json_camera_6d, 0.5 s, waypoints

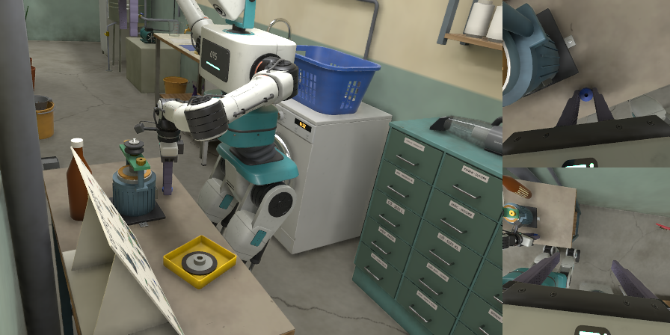R -412 -465 1398, -11 90 43, -48 -43 77, 128. L -264 64 1313, -11 90 42, -23 -44 87, 31. Base. Camera 1432, 11 -90 -43
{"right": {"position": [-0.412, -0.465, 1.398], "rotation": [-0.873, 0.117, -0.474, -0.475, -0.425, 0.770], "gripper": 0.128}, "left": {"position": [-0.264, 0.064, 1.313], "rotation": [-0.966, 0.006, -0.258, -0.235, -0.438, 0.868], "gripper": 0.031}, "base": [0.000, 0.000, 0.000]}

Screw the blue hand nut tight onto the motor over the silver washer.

{"right": {"position": [-0.412, -0.465, 1.398], "rotation": [-0.873, 0.117, -0.474, -0.475, -0.425, 0.770], "gripper": 0.128}, "left": {"position": [-0.263, 0.049, 1.305], "rotation": [-0.966, 0.007, -0.258, -0.235, -0.438, 0.868], "gripper": 0.000}, "base": [0.000, 0.000, 0.000]}
